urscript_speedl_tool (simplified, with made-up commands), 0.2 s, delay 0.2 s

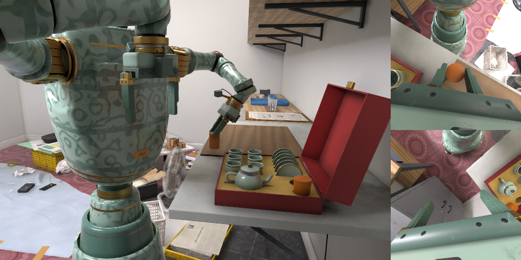R -89 102 592, 0 100 0, 63 0 78, 110. L 76 265 1088, -56 82 -9, -15 1 99, 42. Base. Camera 362, 0 23 97, 100 -1 0

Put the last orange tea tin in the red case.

right: speedl(in_tool([0.000, 0.000, 0.000, 0.00, 0.00, 0.00]), a=5)
right: rq_move(0)
left: speedl(in_tool([-0.007, -0.235, -0.122, 0.41, 0.02, -0.48]), a=5)
left: rq_move(182)
set_base([0.000, 0.000, 0.00])
